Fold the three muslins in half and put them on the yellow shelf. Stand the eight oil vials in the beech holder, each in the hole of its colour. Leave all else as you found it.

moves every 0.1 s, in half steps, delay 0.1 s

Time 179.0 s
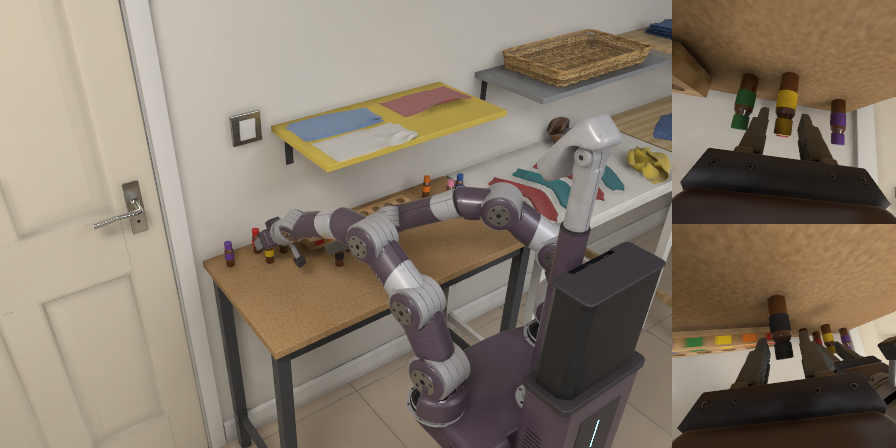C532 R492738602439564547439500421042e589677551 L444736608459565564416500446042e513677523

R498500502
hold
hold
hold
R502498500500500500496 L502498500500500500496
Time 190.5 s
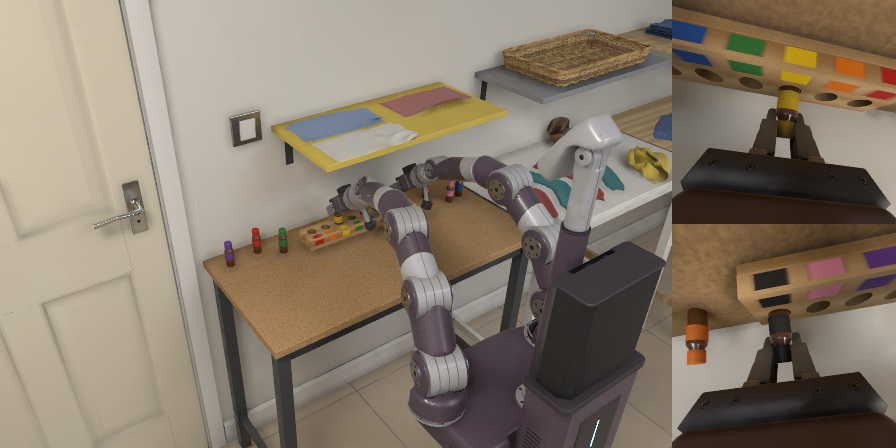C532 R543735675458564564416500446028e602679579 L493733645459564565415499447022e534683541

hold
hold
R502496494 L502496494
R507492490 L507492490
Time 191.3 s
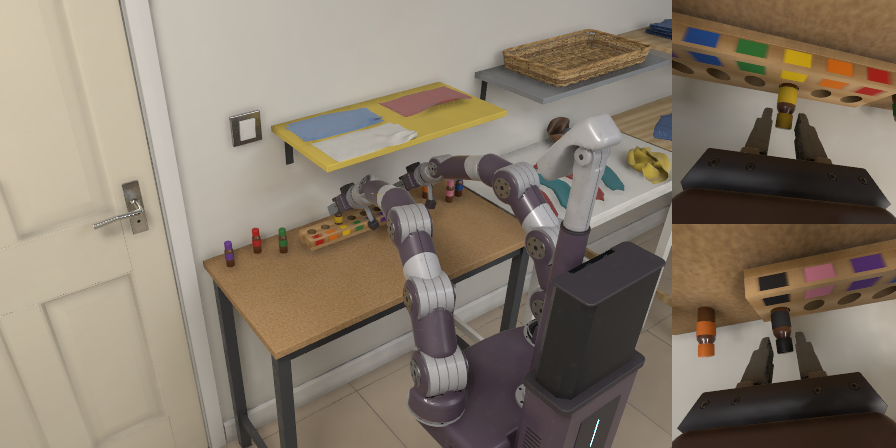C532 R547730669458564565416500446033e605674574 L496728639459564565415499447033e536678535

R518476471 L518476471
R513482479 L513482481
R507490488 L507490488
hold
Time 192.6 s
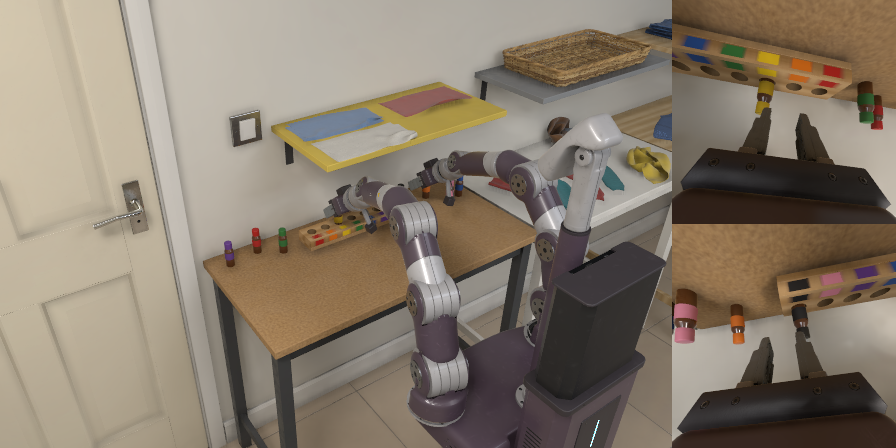C532 R561727667458564564416499446035e614670568 L490725627459564565415499447036e534671525

R568498511 L444500453500498498503
R569500512500502498500 L444500453
R569500512 L444500453
R568500511 L444500455
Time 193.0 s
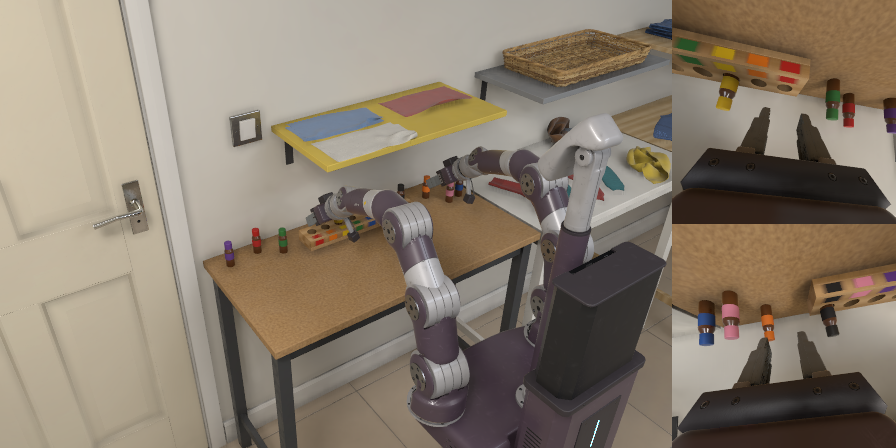C532 R576727669458564564416500446038e619670568 L478725617459564565416500446039e530669520

R566500511500500500503 L446498455
R562500509 L452498457
R552498507500500498495 L458498464500500500505
R536498504 L469500474
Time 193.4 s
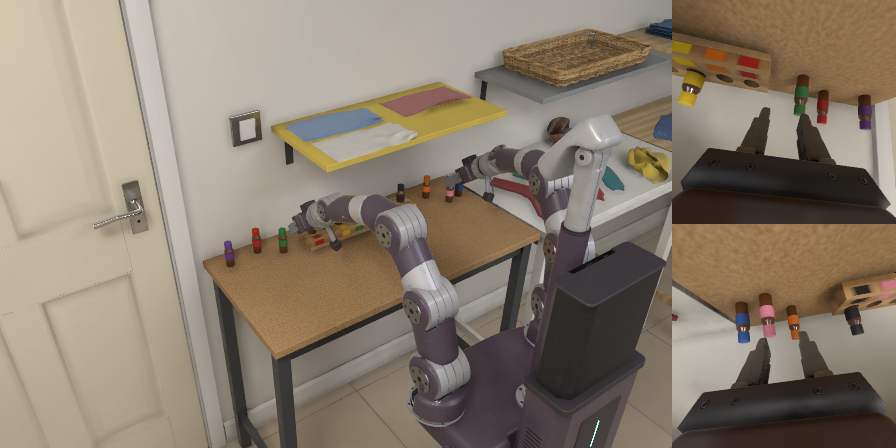C532 R590727672458564564416499446040e624671568 L466725609459564565416500446040e527668516

R522498503 L483500483500500500497
R512498501 L492500492
L498498496
hold
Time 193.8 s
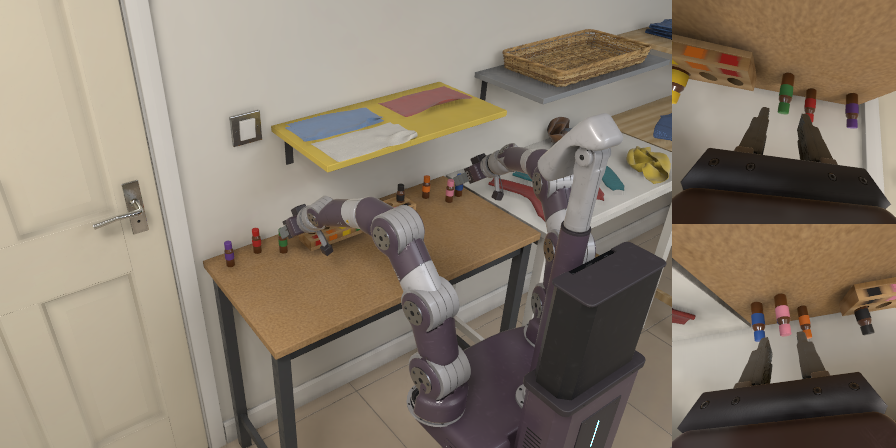C532 R594727672458565564416500446036e624671568 L463726606459564565416500446041e526668515

L500498498
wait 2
R498502502 L498502502
R496506506502502500500 L494506508
R489514513 L489512515
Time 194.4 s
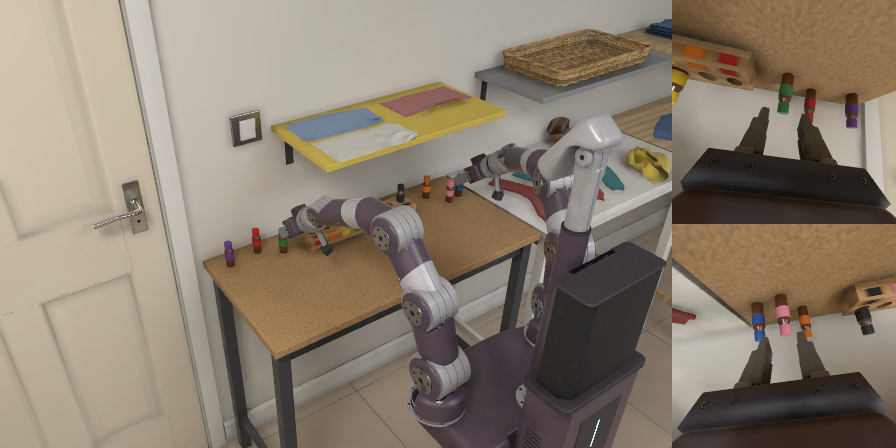C532 R594727673459564564416500446036e624672569 L462726606459564565416500446041e525669516

R485518519 L485516523
R483520523 L483520527
R481522525 L483520527
R481520525 L483520527500500502500
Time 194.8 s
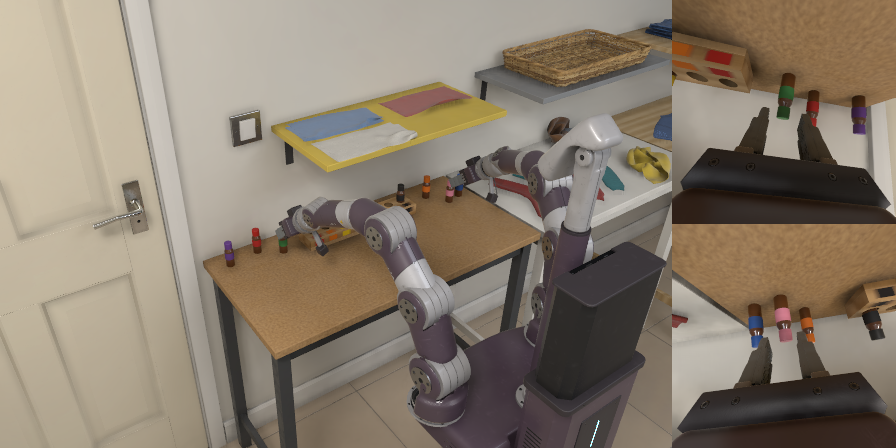C532 R590732678459564565416500446036e622675575 L459730612459564565416500446041e521673522

R483518525 L481520527
R483518525 L481518527
R483516525 L483516525
R487512519 L487512517
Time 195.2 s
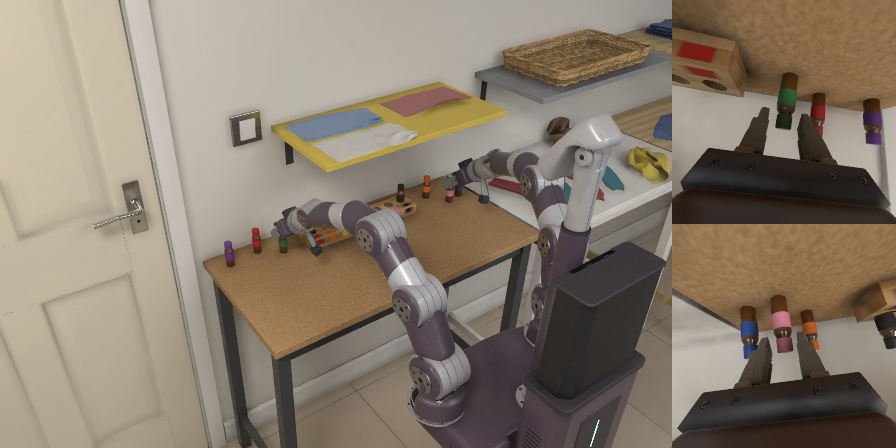C532 R586737684459564565415500447036e620679581 L455735618459565564416500446041e517678528

R493506512 L491506510
L496500504
L500498500
R500498498
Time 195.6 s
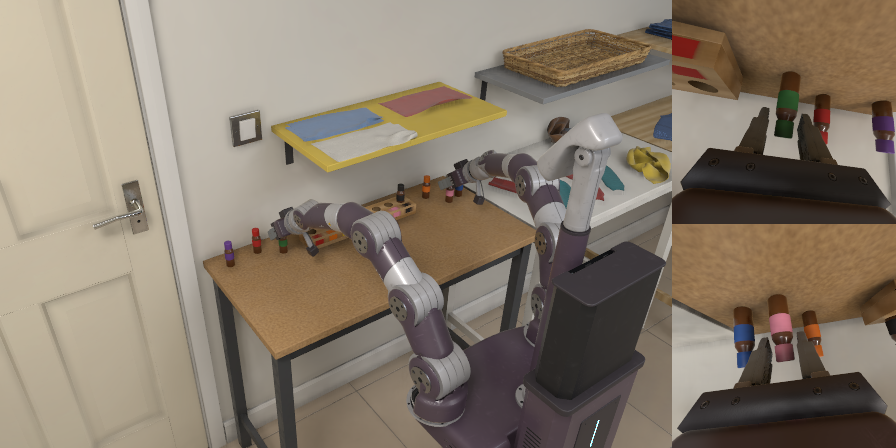C532 R585738686459564565416500447036e620680583 L453736621459564565416500446041e516680529

hold
R500498498500500500496 L500498498500500500496
hold
R500498498500500500496
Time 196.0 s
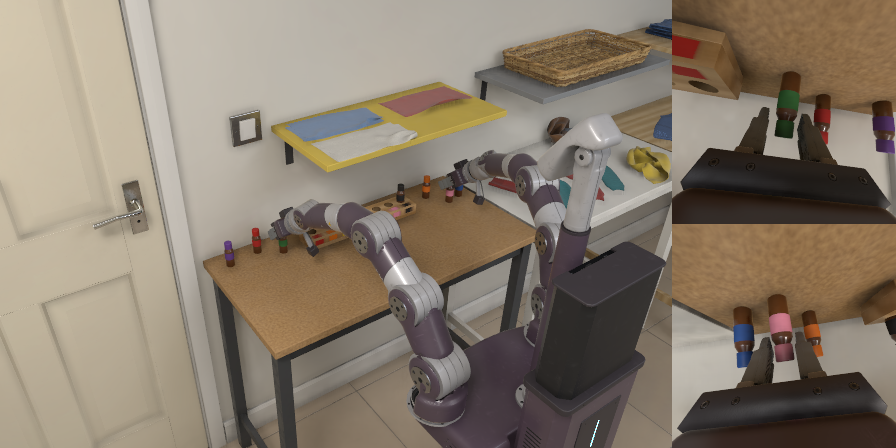C532 R585738686459564565415500447032e620680583 L453736621459564564416500446037e516680529

L500498498500500500496
R500498498500500500496
L500498498500500500496
R500498498500500500496
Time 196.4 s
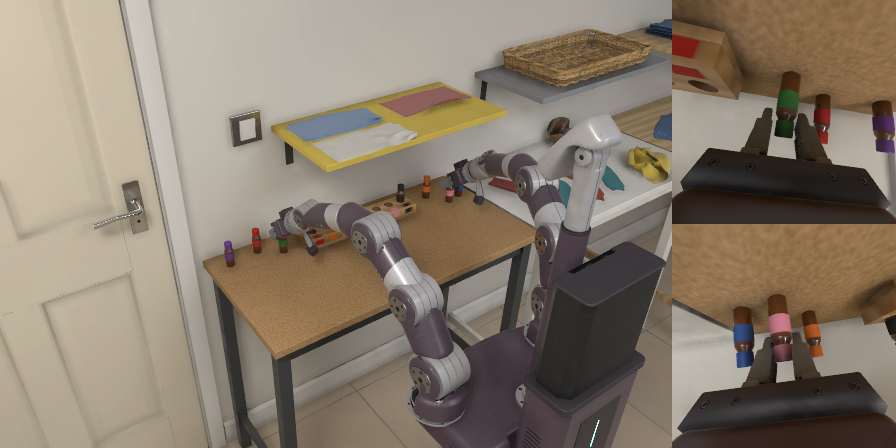C532 R585738686459564565415500447024e620680583 L453736621459564564416500446029e516680529

L500498498500500500496
R500498498500500500496
L502498498500500500496
R502498498500500500496
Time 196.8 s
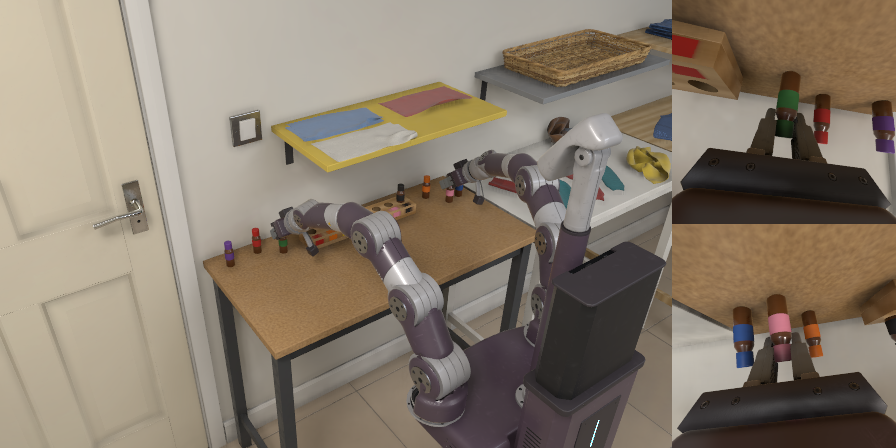C532 R585738686459564565415500447022e620680583 L453736621459564564416500446023e516680529

L500498498500500500496
hold
R500498498 L500498498500500500496
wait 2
R500494496 L500494498
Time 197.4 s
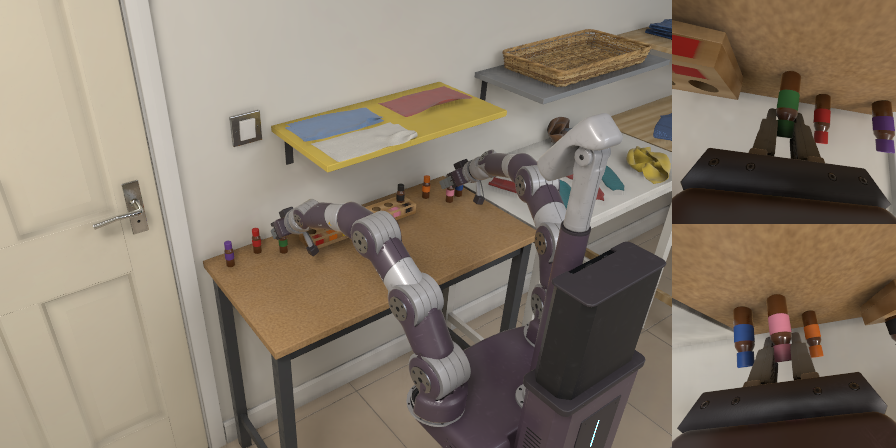C532 R585738686459564565415500447022e620680583 L453736621459565564416499446022e516680529

R500488496 L502486496
R502478496 L502474494
R502470494 L506466492
R500466492 L515464489
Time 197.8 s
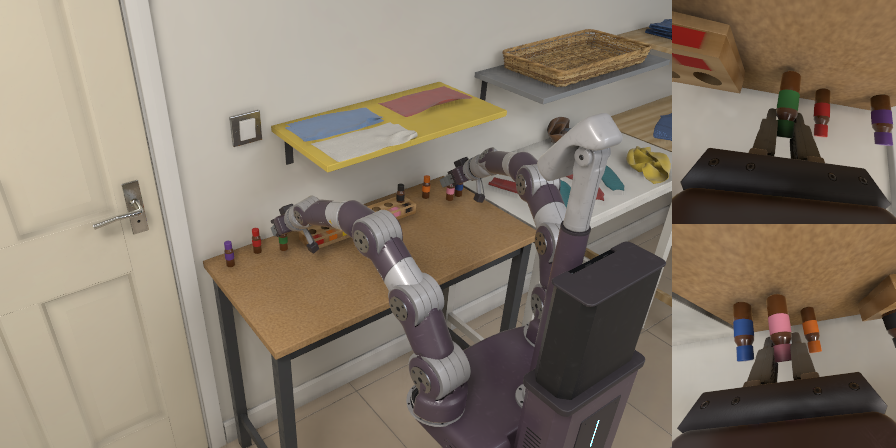C532 R585735686459564565415500447022e620679582 L454732620459565564416499446022e517678528

R495466490 L527466487
R485468483 L549470490
R473472477 L568476495
R469482474 L574484504
